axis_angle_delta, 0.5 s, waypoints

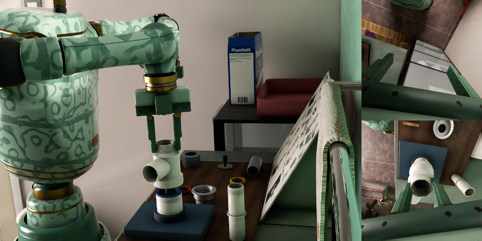R 448 -405 196, 0 0 -100, 97 25 0, 40. L 364 191 153, 0 0 -100, 0 100 0, 110. Base. Camera 634 -1375 514, -15 95 -26, 99 14 -6

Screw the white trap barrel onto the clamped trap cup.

right position: -0.1 0.0 -1.2; rotation: 0.01 0.06 1.00 1.6; gripper: 3.1
left position: 0.0 0.0 0.0; rotation: 0.61 0.79 -0.08 0.1
